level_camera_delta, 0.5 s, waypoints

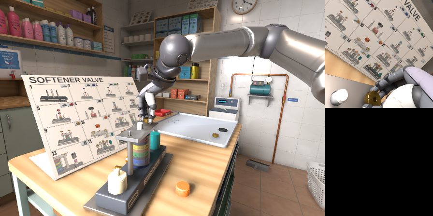R -39 119 441, 0 100 0, -59 1 81, 19, tips 14 22 104, 18 54 106, 3 54 105, -11 48 102. Base. Camera 271, 0 19 98, 100 -3 0

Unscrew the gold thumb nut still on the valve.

R501500499500368500485t498512497i499489497m500496498r500500500 B500500500
